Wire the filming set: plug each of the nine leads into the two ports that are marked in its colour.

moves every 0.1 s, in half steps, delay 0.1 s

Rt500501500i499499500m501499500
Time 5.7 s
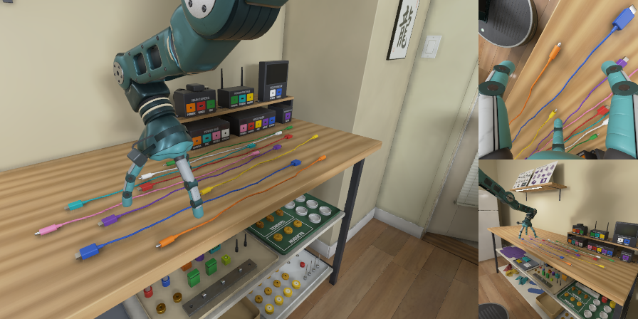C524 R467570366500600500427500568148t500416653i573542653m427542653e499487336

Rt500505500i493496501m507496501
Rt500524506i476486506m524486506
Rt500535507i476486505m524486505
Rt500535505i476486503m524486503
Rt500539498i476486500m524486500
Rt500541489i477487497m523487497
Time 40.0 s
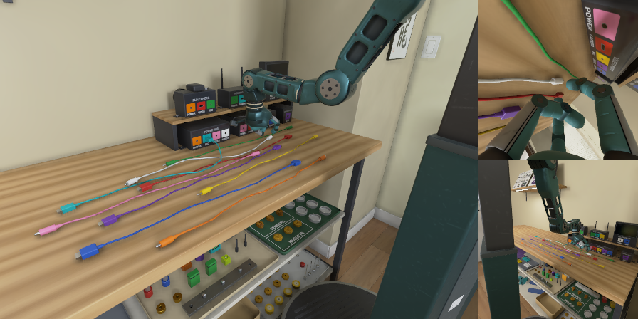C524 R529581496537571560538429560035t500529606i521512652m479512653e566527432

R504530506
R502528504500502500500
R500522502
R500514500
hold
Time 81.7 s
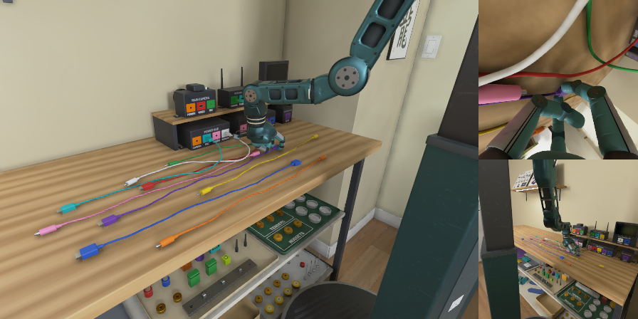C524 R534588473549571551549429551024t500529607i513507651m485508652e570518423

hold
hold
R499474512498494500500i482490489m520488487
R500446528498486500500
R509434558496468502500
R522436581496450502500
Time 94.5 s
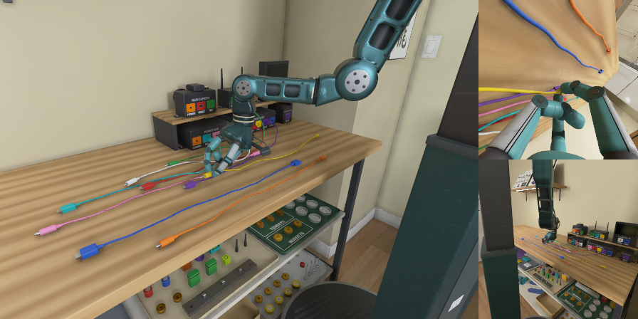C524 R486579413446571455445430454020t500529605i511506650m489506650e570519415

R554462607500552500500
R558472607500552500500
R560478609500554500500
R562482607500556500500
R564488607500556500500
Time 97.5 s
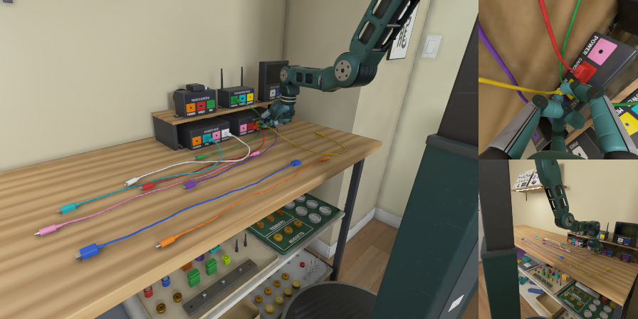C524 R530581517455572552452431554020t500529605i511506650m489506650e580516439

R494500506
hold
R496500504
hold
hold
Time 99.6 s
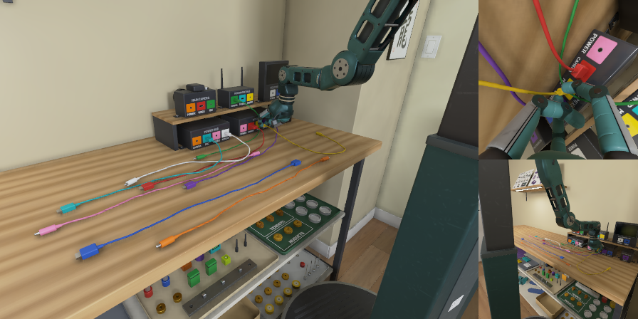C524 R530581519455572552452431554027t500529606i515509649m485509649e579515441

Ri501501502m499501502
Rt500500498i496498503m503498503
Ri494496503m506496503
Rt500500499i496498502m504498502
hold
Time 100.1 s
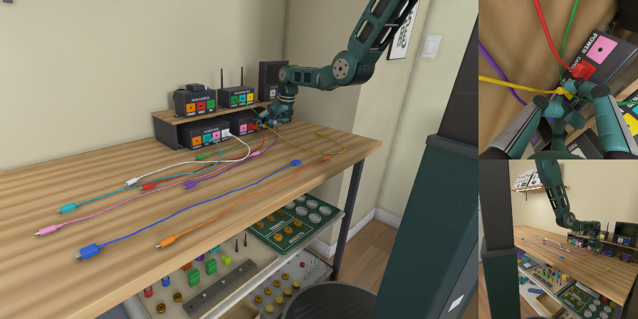C524 R530581519455572552452431554029t500529605i517510651m483510651e579515441

Rt500500501
Rt500500501
Rt500500501
R500500498t500500501
R506502492502500502500
R509504485502498504500
R509504487
R506502494
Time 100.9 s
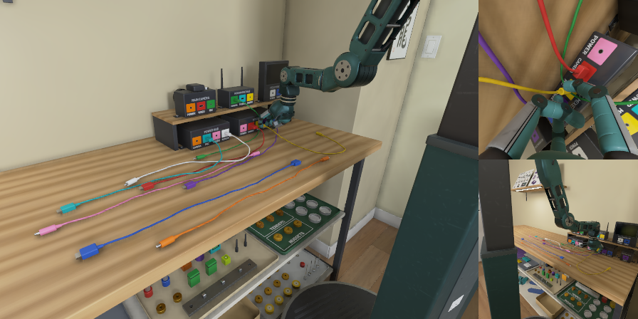C524 R531581517454571553453430553028t500530606i516509652m484509652e580517439

hold
hold
hold
hold
Ri491495500m509495500
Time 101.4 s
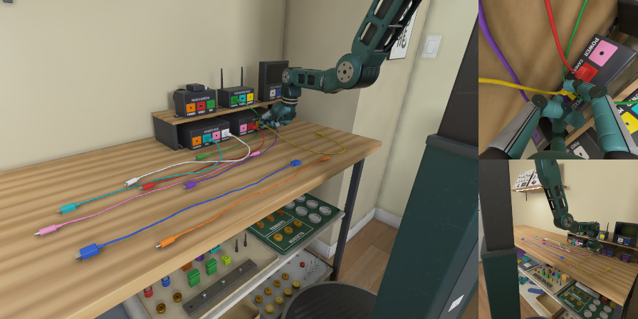C524 R531582516453571553453429553028t500529607i516509652m484509652e581517438

Ri483490491m517490491
Ri482490490m518490490
Ri483490488m517490488
Ri481489486m519489486
hold
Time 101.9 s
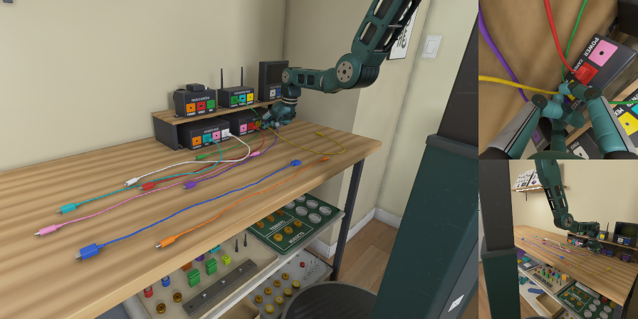C524 R531582516453571553453429553016t500530607i509505650m492505650e581517438

hold
Rt500500498
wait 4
R500498500
R498498504
R494496508
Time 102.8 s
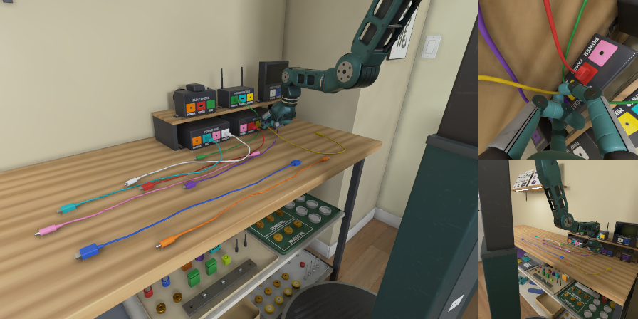C524 R531582516453571553453429553016t500530605i508505650m492505650e581517438

R489496515
R483496521502500502500
R477494525
R474492529
R472490534t500500501
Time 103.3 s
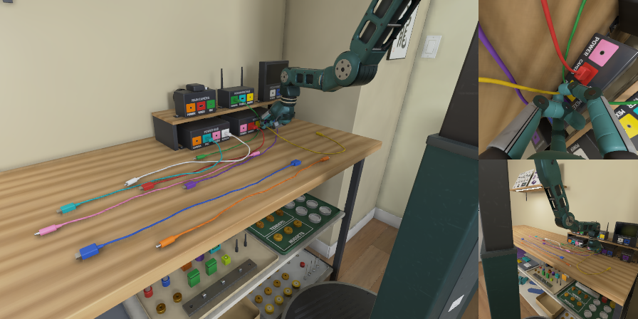C524 R530582517453572552452430554015t500529605i508505649m492505649e579516440

R474490533
Rt500500501
R483492523
R493494512
R495496510
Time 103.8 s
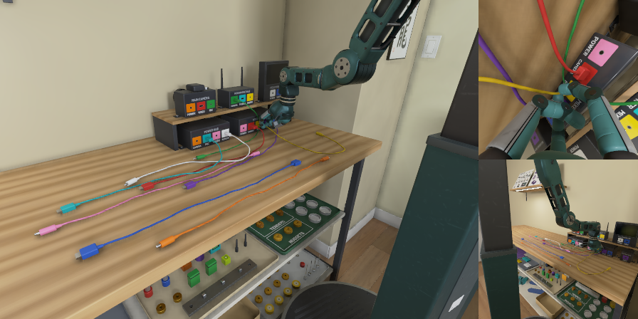C524 R530582518454572552452430554016t500530606i508505649m492505649e579515441

R493494510
hold
hold
R494494508
R496494506
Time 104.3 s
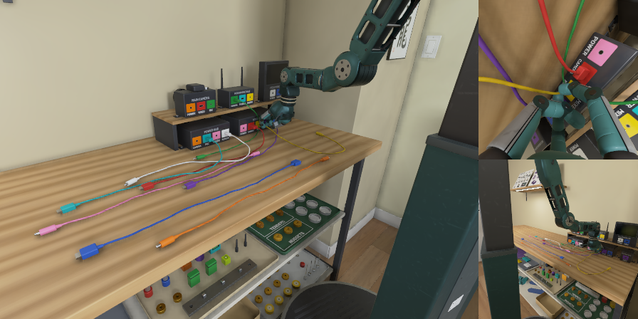C524 R530582517453571552453430553016t500530606i508505649m492505649e579516440

R493494510
R487492517t500500501
R481490523
R474490531
R470492538
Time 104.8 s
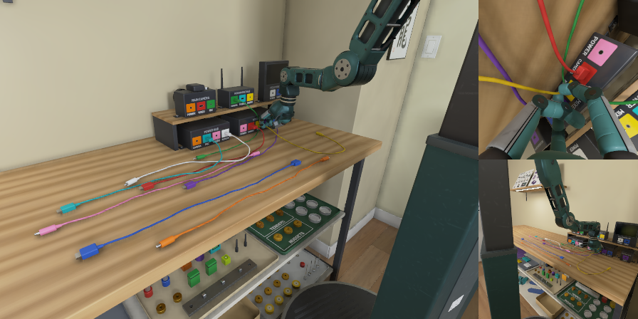C524 R530582517454572552452430554016t500530606i508505649m492505649e579516441

R466492542
R466490544t500500499
R468488540
R479490527
R493492512
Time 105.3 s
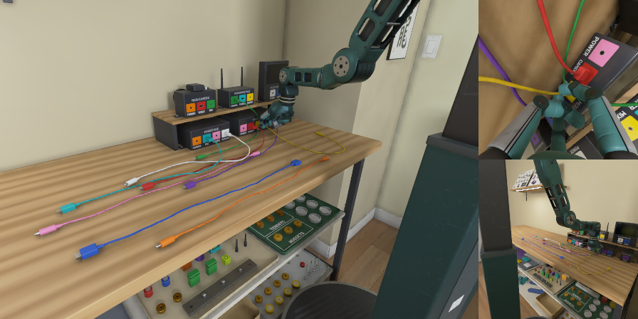C524 R530582518454573551452431555015t500530606i508505648m492504648e578514443

R495494510
R493494510
R493492510t500500501
hold
hold
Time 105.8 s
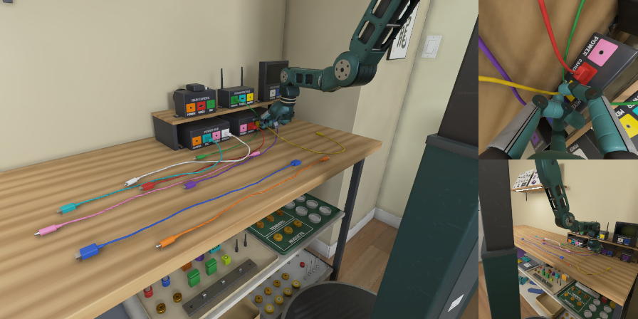C524 R530582518453571552453430553016t500530606i508505649m492505649e579516440

Ri498499497m502499497
Rt500500499i509505499m491505499
Rt500500498i509505499m491505499
Ri509505498m491505498
Ri511506500m489506500
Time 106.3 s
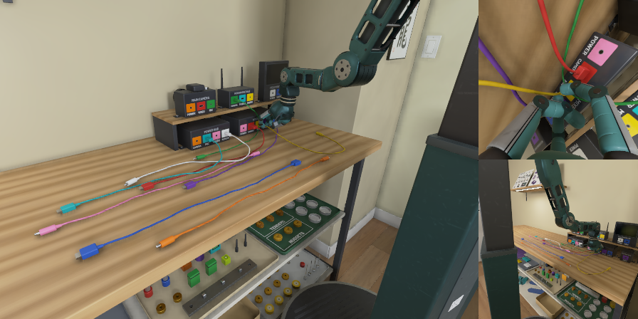C524 R530582518453571552453430553021t500530606i511506646m487507647e579516440

Rt500500501i507504503m496502503
Ri500500504m501500504
Ri495497503m504497503
Rt500500501i496498503m503498503
hold
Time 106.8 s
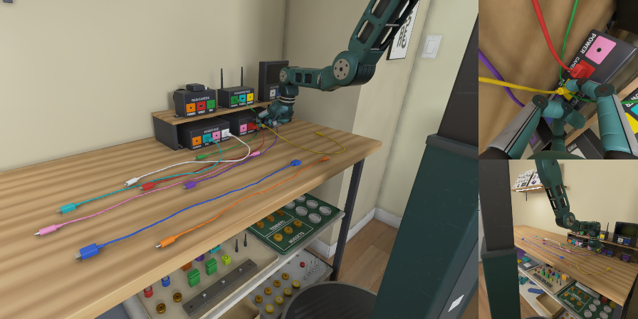C524 R529581519453570553453429552032t500530606i519511650m482511650e579516441

Ri500500502
hold
R500500498
R504502494
R507502490
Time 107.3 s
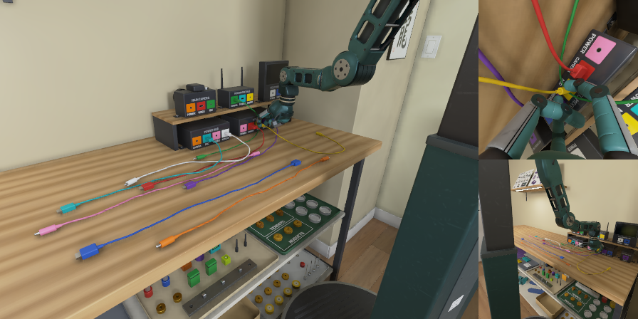C524 R529581519453570553453429552030t500530607i518510652m483510652e579516440

R507502490
R506502494
hold
hold
R500500500
hold
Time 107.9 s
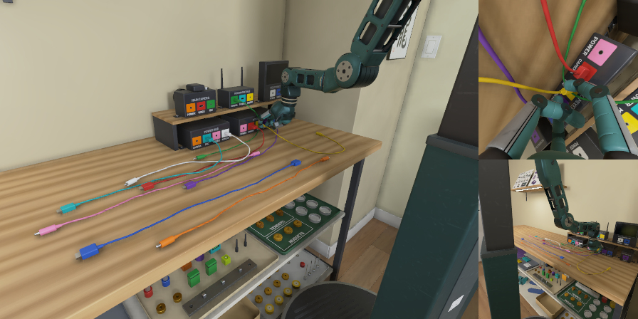C524 R530582517453570553453429552030t500530607i518510652m483510652e580517438

hold
Ri491495500m509495500
Ri483490492m517490492
Ri482490491m518489490
Ri484491489m516491489
Ri481489486m519489486
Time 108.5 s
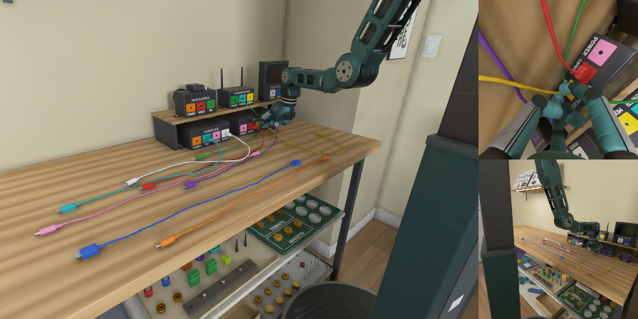C524 R530582517453570553453429552017t500530607i509505650m492505650e580517438

hold
Rt500500499
hold
hold
R500500502
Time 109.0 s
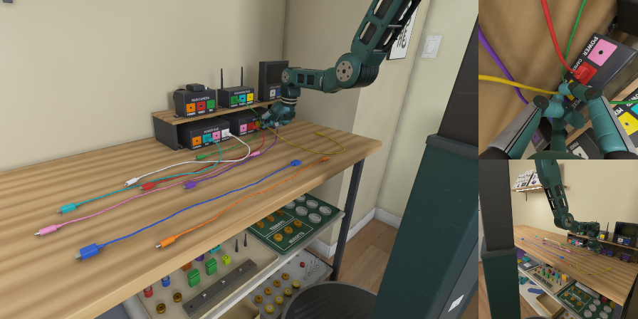C524 R531582517453570553453429552016t500530606i509505650m492505650e580517438

R498498504
R495498510
R487496517
R481496523
R474494531t500500501
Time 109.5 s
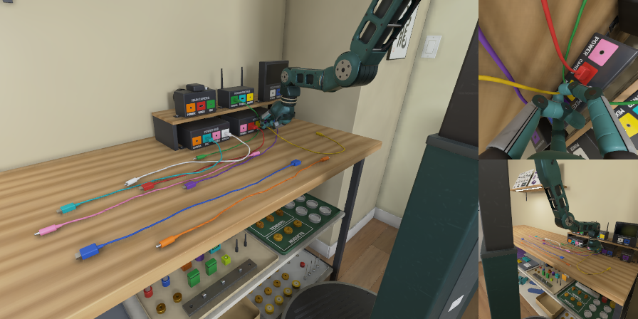C524 R530582517453571552453430553016t500530606i508505649m492504649e580516440

R470492536
R468490540t500500499
R468490542
R470488540
R483490525
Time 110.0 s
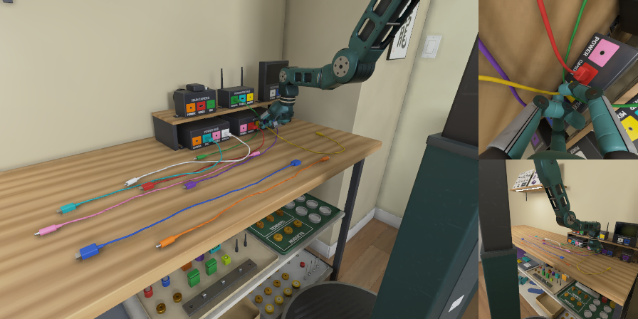C524 R530582518454573551452431554015t500530605i508505648m493504648e578514443

R495492510
R496496506504500502500
Rt500500502
hold
Rt500500501
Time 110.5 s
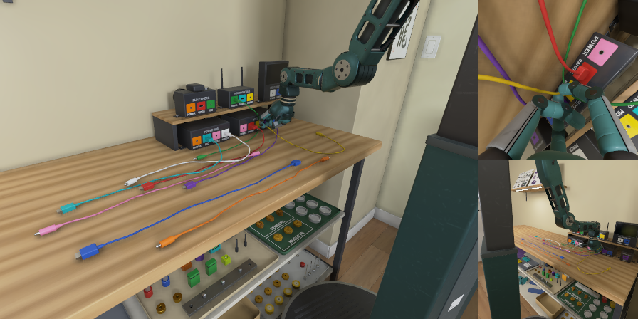C524 R530582518453571552452430553016t500530606i508505649m492504649e579516440

R494496508
Rt500500498
R496496506
R498496504
R494496508
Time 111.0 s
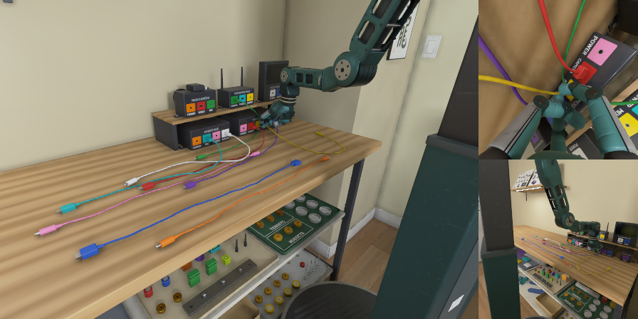C524 R530581518453571552453430553016t500530605i508505649m492504649e580516440

R487494517
R479494525
R474494531
R468494540
R464492544t500500502
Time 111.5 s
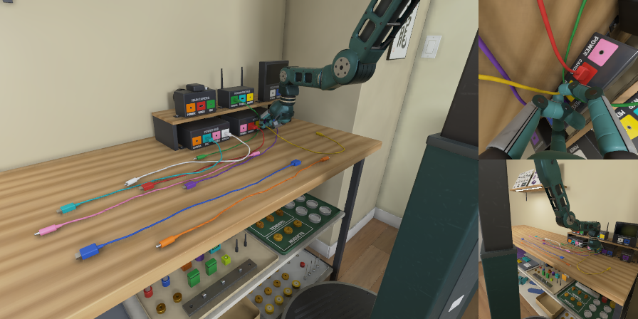C524 R530582518454573551452431554015t500530605i508505648m492504648e578515442

R462490546
R466488544t500499500
R481490527
R495492510t500500499
R496494506
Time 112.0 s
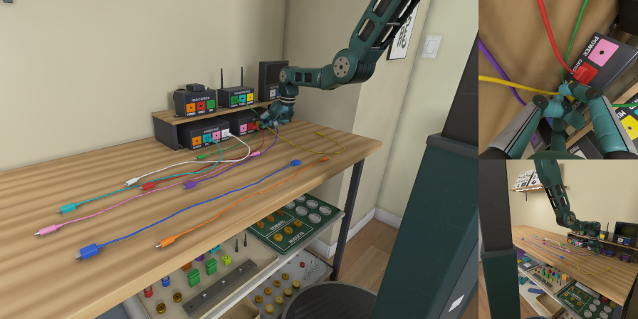C524 R530582518454572551452431554015t500529606i508505648m492504648e578515442

hold
R494494508
hold
hold
Rt500500501i498499497m502499497
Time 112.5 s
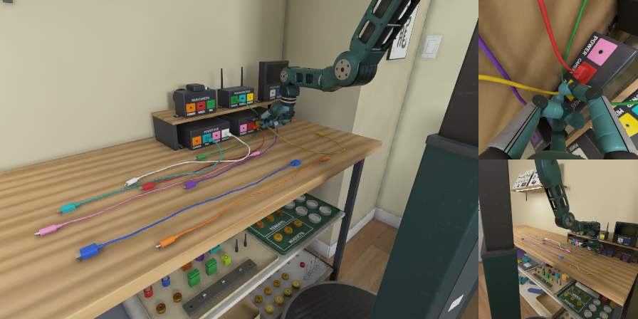C524 R530581518453571552453430553016t500530605i509505649m492504649e579516440

Ri509505499m491505499
Rt500500499i509505499m491505499
Ri509505498m491505498
Ri511506499m489506499
Ri510506502m496502502
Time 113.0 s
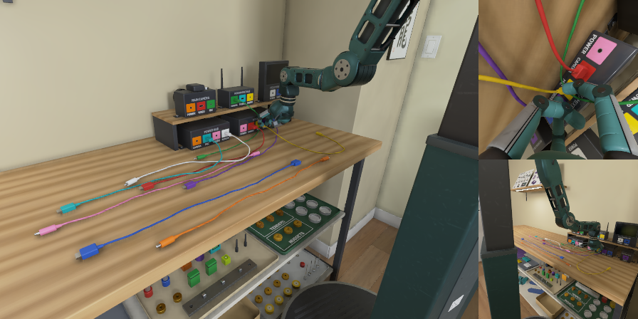C524 R529581519453571553453429553028t500530605i516509646m484509646e579516440

Rt500500501i502501505m500500504
Ri494497503m505497503
Rt500500502i493496503m503498504
Rt500500501i497498503
hold
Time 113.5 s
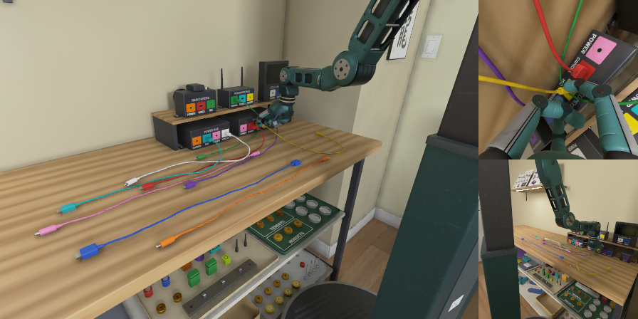C524 R529581519453571553453429553030t500530606i517510650m483510651e579516441

hold
R498502502
R494504504
R494502504500498500500
R496502504
hold
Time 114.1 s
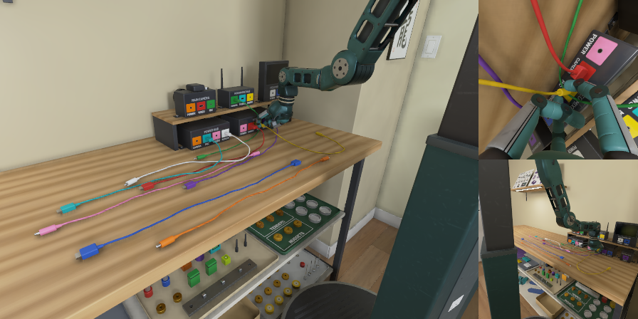C524 R528582519453571552452429552030t500530606i517510652m483510653e578515441

hold
hold
Ri485491494m516491494
Ri483490492m518490491
Ri483490491m518490490
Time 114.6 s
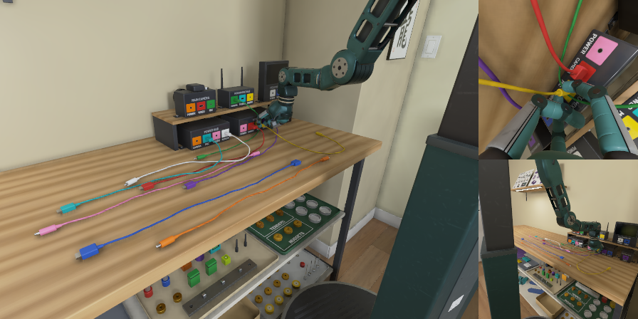C524 R528582520452571552452429552022t500530606i513507651m488507651e578515442

Ri481489488m519489487
Ri481489487
hold
hold
hold
Rt500500499
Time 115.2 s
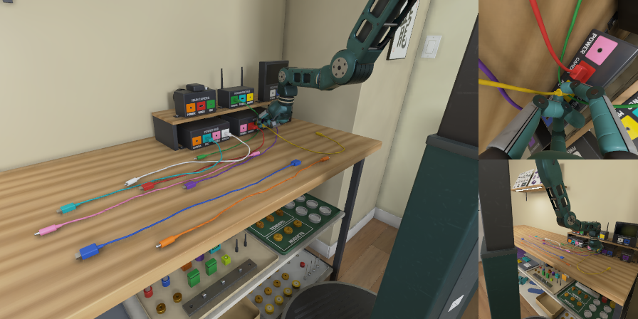C524 R528582520452571552452429552021t500530607i512507651m489507651e578515442

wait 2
R502500496
R504500494
R508500492
R509500489
R511500485
